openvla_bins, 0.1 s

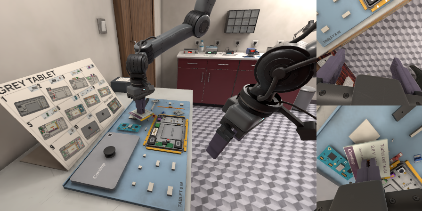R -78 23 668, 1 88 47, 68 -35 64, 4. L 170 92 372, -15 74 65, 82 -28 50, 94. Base. Camera 395, -1 -88 -47

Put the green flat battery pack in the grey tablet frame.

137 130 123 128 97 111 11 128 128 128 128 128 128 254 128 128 128
